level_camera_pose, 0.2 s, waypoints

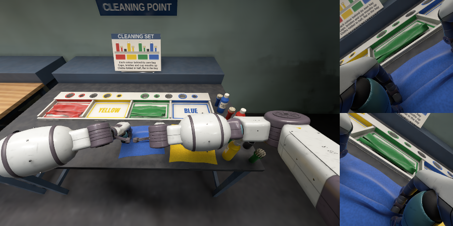R -58 614 382, 0 100 1, 3 -1 100, 2, tips 22 51 150, 30 71 153, 6 75 153. L -244 613 383, 0 100 1, -3 1 -100, 8, tips 22 -47 152, 29 -72 153, 6 -78 154. Base. Head 0 46. Camera 633, 0 72 70, 100 0 0
R485654345500600501503499600002t500500500i500500500m500500500 L439653346500600501497501400008t500500500i500500500m500500500 B500500500 E500500

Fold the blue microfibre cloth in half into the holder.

R485654345500600500503500600000t501510496i500492498m500494498 L439655345500600500498500400011t500504501i500499500m500503500
